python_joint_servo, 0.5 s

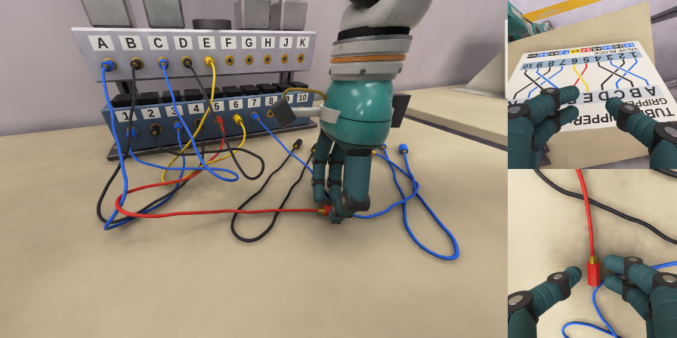R joints 100 66 -106 128 92 -62 103, 315 -186 24, -12 2 -99, 90 -42 -11, 22, tips 0 -20 145, 12 20 146, -12 19 147. L joints 88 117 -46 109 122 -115 -83, 265 454 362, -1 1 -100, 30 95 1, 27, tips 0 22 146, 12 -21 147, -12 -21 147. Torso joints 479. Base. Head -20 35. Camera 191 -30 199, 77 -28 -58, -34 -94 0
right.servo_j([1.745, 1.159, -1.843, 2.238, 1.600, -1.074, 1.789])
right.gripper.move(0.022)
right.move_thumb(0.000, -0.020, 0.145)
right.move_index(0.012, 0.020, 0.146)
right.move_middle(-0.012, 0.019, 0.147)
left.servo_j([1.531, 2.051, -0.805, 1.906, 2.122, -2.011, -1.455])
left.gripper.move(0.027)
left.move_thumb(0.000, 0.022, 0.146)
left.move_index(0.012, -0.021, 0.147)
left.move_middle(-0.012, -0.021, 0.147)
torso.move(0.479)
base.move(0.000, 0.000, 0.000)
head.move(-0.350, 0.619)

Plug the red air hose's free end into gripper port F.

right.servo_j([1.726, 1.148, -1.849, 2.226, 1.581, -1.060, 1.794])
right.gripper.move(0.012)
right.move_thumb(0.000, -0.013, 0.146)
right.move_index(0.012, 0.015, 0.147)
right.move_middle(-0.012, 0.015, 0.147)
left.move_index(0.012, -0.021, 0.146)
left.move_middle(-0.012, -0.022, 0.146)
